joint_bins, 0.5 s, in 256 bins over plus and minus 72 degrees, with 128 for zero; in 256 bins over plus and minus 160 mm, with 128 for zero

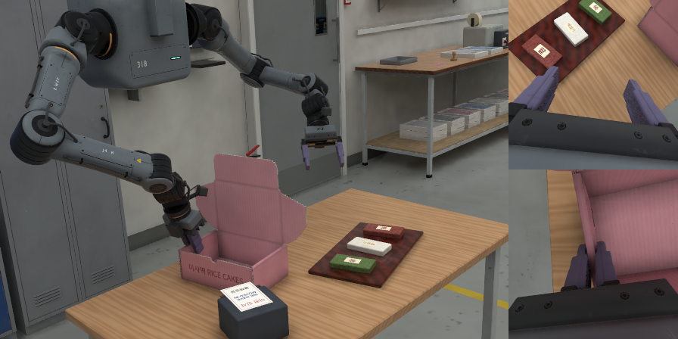R joints 36 51 -86 109 -42 -25 -145, 281 -134 849, 0 37 -93, 100 1 0, 13. L joints -11 55 -5 109 -51 -7 -138, 437 300 987, 45 -53 -72, -76 -65 0, 94. Torso joints 575. Base. Camera 1331 -1231 1502, -58 76 -28, 81 59 -6

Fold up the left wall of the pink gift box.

118 114 130 130 143 98 166 0 128 128 128 128 128 128 128 255 128 128 128 128
